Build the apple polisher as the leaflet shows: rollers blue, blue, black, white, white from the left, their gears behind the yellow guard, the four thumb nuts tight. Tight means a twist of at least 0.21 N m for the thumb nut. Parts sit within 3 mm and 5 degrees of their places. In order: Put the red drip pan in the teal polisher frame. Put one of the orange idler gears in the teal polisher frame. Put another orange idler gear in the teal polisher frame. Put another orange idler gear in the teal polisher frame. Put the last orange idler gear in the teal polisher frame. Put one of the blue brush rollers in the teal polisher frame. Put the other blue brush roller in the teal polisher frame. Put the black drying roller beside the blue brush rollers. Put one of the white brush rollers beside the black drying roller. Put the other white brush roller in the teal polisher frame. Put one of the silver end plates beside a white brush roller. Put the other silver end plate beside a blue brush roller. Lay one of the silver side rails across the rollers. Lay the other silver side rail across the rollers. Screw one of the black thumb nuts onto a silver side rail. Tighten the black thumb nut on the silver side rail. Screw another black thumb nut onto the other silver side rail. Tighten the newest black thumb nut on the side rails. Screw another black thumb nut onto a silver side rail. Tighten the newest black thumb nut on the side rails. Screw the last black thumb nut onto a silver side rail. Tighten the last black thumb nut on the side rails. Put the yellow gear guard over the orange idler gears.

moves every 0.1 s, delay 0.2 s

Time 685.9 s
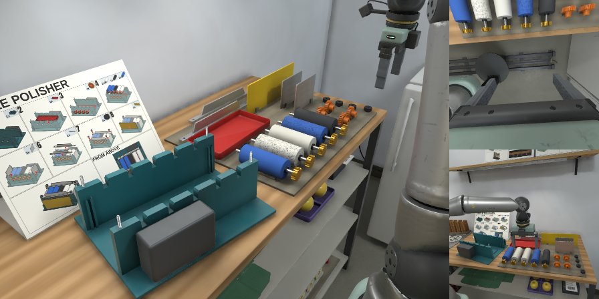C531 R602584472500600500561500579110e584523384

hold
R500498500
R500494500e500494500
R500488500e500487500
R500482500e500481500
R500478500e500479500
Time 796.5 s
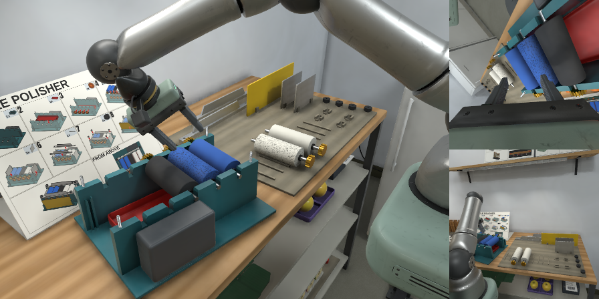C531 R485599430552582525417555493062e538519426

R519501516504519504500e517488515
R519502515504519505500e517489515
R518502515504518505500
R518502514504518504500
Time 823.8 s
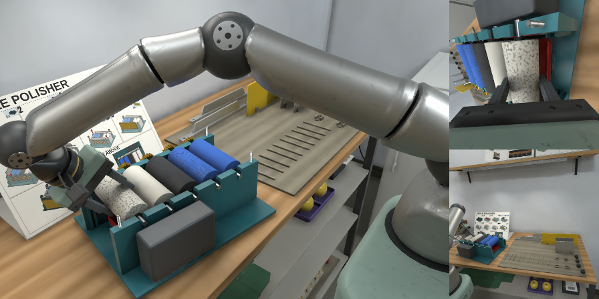C531 R450621401547578540441562448056e504540394

hold
hold
hold
R500500500499499500515
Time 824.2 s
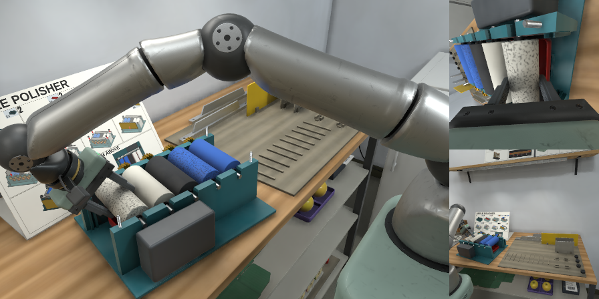C531 R450621401547578541441562448056e504540394

R500500500499499500507
hold
hold
hold
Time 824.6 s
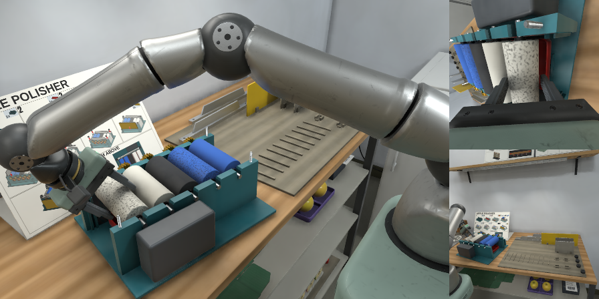C531 R450621401547579540442562447063e504540394

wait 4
R501501501
hold
hold
hold
R494489495
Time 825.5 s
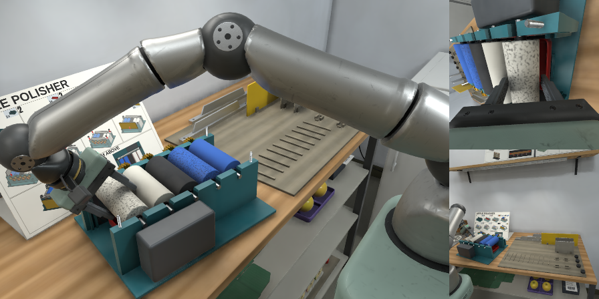C531 R450622402547579540442562447063e504540394

R490478492500501501500
R495468497500503502500
R504463509500504502500
R516466524500506503500e519472520
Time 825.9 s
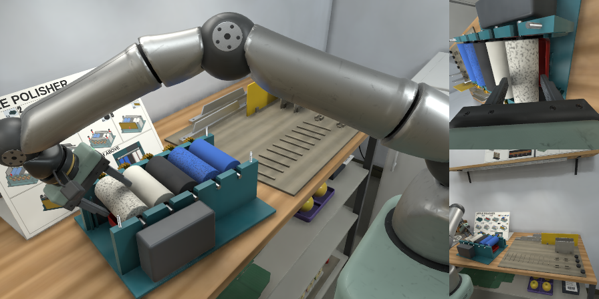C531 R447615399546579540440561448063e505537392

R525475534500508504474e527469530
R530483540500509505500e531470532
R532489541500510505500
R533493541500512506500
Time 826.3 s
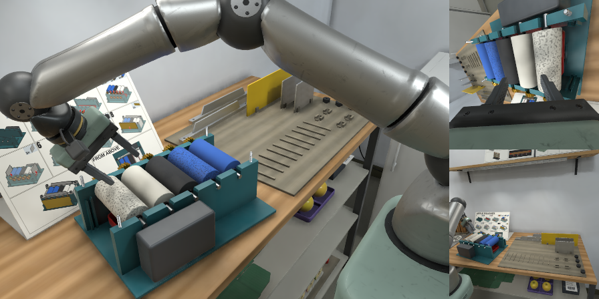C531 R455602411546582535432558455042e515524403

R533495542500512506500
R533497541500512506500
R532499541499513507500
R533500542499513507500
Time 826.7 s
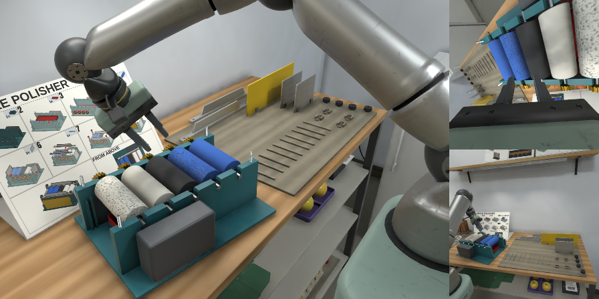C531 R470599429543586528420551467037e530514414

R533501542500513507500
R532502542500513507500e532491519
R532503542500512507500
R533505542500512506500
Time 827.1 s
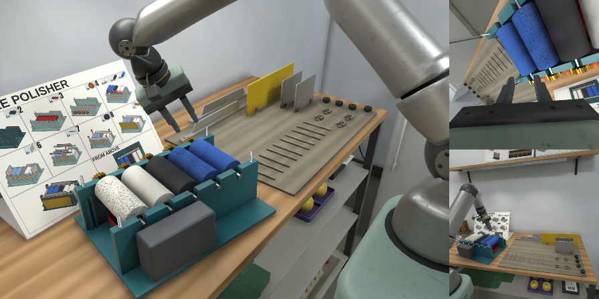C531 R484599448538590519410541484037e544509422

R533507541500511506500
R531511541500510506500
R530515540500510505500
R527523536500508504500
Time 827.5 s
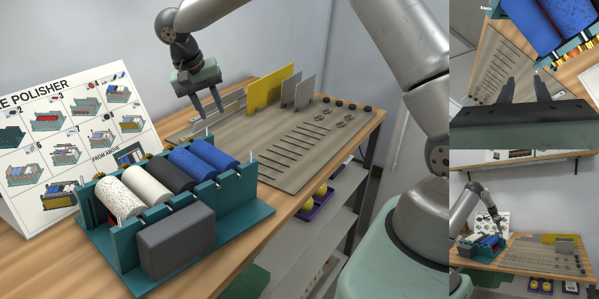C531 R498602466532594512405532500037e556507429

R523528530500506504500
R515528519500505503500
R507525509
R502515503501501501500
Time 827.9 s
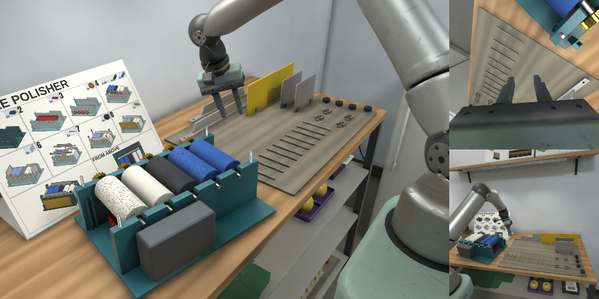C531 R509613481527596508404526511037e561512436

hold
R500499499500500500500
hold
R499500500
